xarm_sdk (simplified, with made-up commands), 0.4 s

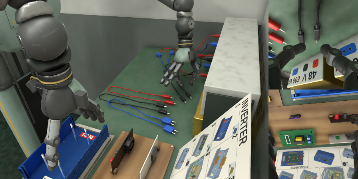R 474 -281 216, 0 0 -100, 0 100 0, 126, tips 0 -75 145, 23 74 147, 0 74 147, -23 74 147. L 611 246 62, 17 -31 -94, 79 61 -6, 23, tips 0 21 145, 23 -103 129, 0 -20 146, -23 -100 131. Base. Camera 759 -522 567, -38 73 -57, 91 42 -7
right.set_servo_cartesian([473.7, -281.0, 215.5, -179.9, -0.1, 180.0])
right.set_gripper_position(850)
right.move_thumb(0.0, -75.3, 145.1)
right.move_index(23.0, 73.7, 146.7)
right.move_middle(0.0, 73.7, 146.7)
right.move_ring(-23.0, 73.7, 146.7)
left.set_servo_cartesian([611.3, 246.3, 62.0, -176.2, 20.4, 129.0])
left.set_gripper_position(156)
left.move_thumb(0.0, 21.0, 144.6)
left.move_index(23.0, -102.5, 129.1)
left.move_middle(0.0, -19.8, 146.2)
left.move_ring(-23.0, -100.1, 131.4)
base.move(0.0, 0.0, 0.0)

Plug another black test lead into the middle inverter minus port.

right.set_servo_cartesian([474.0, -281.1, 215.2, -180.0, -0.1, 180.0])
left.set_servo_cartesian([614.2, 245.2, 41.7, -176.1, 20.3, 129.5])
left.set_gripper_position(157)
left.move_thumb(0.0, 21.5, 144.4)
left.move_index(23.0, -101.9, 129.9)
left.move_middle(0.0, -20.1, 146.0)
left.move_ring(-23.0, -103.9, 127.6)
